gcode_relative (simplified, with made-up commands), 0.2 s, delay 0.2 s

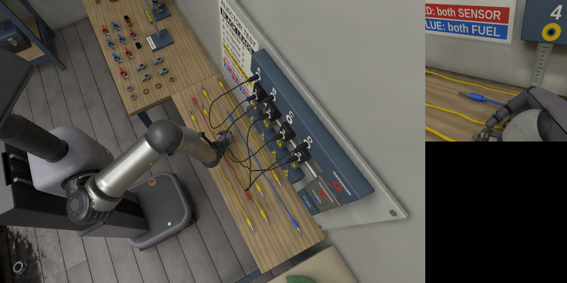R 537 -9 843, 3 70 -72, 100 -8 -3, 0, tips 13 32 103, 14 47 104, 5 37 61, -8 34 55. Base. Camera 375 -426 1819, 10 38 -92, 89 -45 -8

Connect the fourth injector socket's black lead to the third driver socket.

G91 G1 X0.7 Y5.8 Z-10.4 A0.0 B0.0 C0.0 S4.9
